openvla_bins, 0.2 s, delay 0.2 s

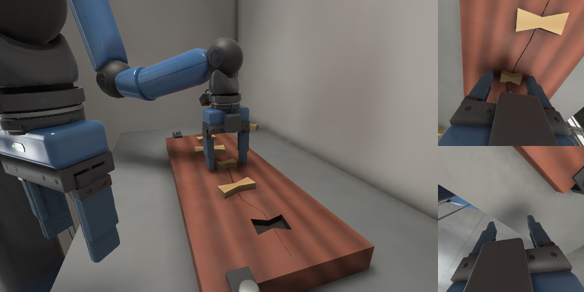R -153 94 240, 3 94 34, 90 12 -41, 69. L 18 32 520, 3 94 34, -93 15 -34, 74. Base. Camera 228, -3 -94 -34

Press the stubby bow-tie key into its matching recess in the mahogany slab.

128 128 128 128 128 128 187 133 117 143 128 106 121 200 128 128 128
